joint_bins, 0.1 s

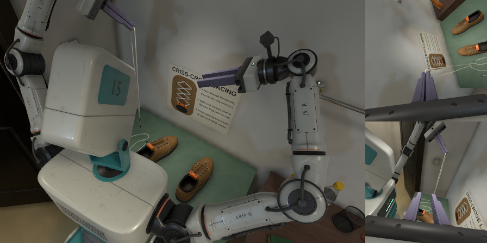R joints 153 48 -112 73 -6 87 135, 370 -135 607, 1 88 -47, 100 0 1, 30. L joints 154 34 -93 53 -57 98 105, 464 209 669, 62 -42 -66, -66 17 -73, 1. Torso joints 299. Base. Camera -147 -283 924, 68 27 -68, 44 -89 9

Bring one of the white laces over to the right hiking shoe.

128 124 129 125 129 128 130 59 127 123 129 121 133 132 134 0 128 128 128 128
